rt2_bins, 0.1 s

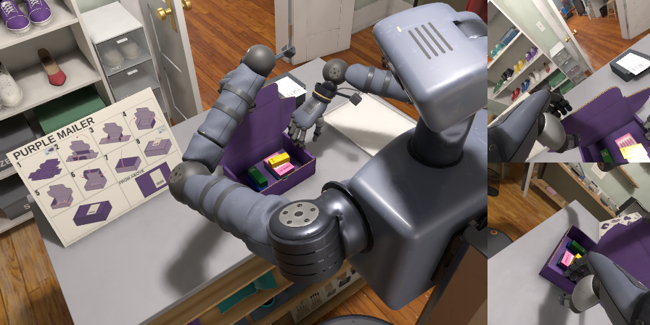R 516 -118 87, 0 0 -100, -8 100 0, 33, tips 15 23 124, 21 71 126, 4 71 125, -13 71 122, -28 73 109. L 598 45 261, 3 1 -100, -100 -9 -3, 46, tips 15 -16 125, 21 -78 125, 4 -77 125, -12 -78 122, -28 -80 110. Base. Camera -218 448 988, 62 -29 -73, -50 -86 -8

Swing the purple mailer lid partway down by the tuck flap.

0 128 128 125 128 128 128 168 128 128 128 128 128 128 128 128 128 128 128 128 128 128 128 128 128 128 128 128 128 131 128 128 128 128 128 128 128 128 128 128 128 128 128 128 128 128 128 128
